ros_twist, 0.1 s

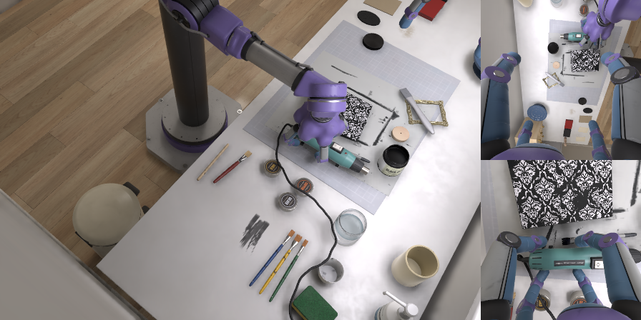R 694 -8 49, -10 19 -98, 88 -44 -18, 82, tips 0 -51 179, 51 0 179, 0 51 179, -51 1 178. L 792 198 468, 4 -1 -100, -43 -90 -1, 195, tips 0 110 179, 110 0 179, 0 -110 179, -110 0 179. Camera 1039 -593 1059, -36 32 -88, 62 78 3

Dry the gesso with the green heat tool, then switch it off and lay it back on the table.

right_twist: {linear: {x: -0.009, y: 0.001, z: -0.001}, angular: {x: 0.00, y: 0.00, z: 0.00}}
right_gripper: {position: 0.064}
right_thumb: {thumb_x: 0.000, thumb_y: 0.060, thumb_z: 0.000}
right_index: {index_x: -0.060, index_y: 0.000, index_z: 0.000}
right_middle: {middle_x: 0.000, middle_y: -0.060, middle_z: 0.000}
right_ring: {ring_x: 0.060, ring_y: 0.000, ring_z: 0.000}
left_twist: {linear: {x: 0.000, y: 0.000, z: 0.000}, angular: {x: 0.00, y: 0.00, z: 0.00}}
left_gripper: {position: 0.195}
left_thumb: {thumb_x: 0.000, thumb_y: 0.000, thumb_z: 0.000}
left_index: {index_x: 0.000, index_y: 0.000, index_z: 0.000}
left_middle: {middle_x: 0.000, middle_y: 0.000, middle_z: 0.000}
left_ring: {ring_x: 0.000, ring_y: 0.000, ring_z: 0.000}
